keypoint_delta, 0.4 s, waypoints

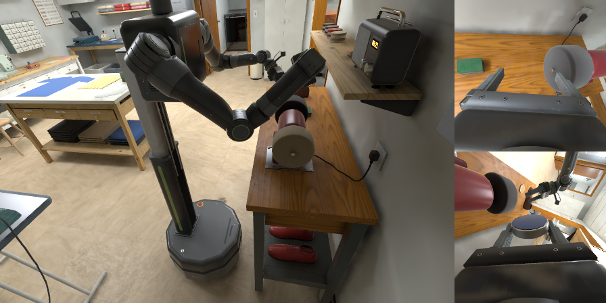R 254 288 857, 11 44 89, -31 -84 46, 69. L 286 449 1158, 56 68 -47, -47 -21 -86, 110. Camera 1553, -5 59 80, 100 9 0

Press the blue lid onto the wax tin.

R496542507444471529521470498 L478593564516519520504492531
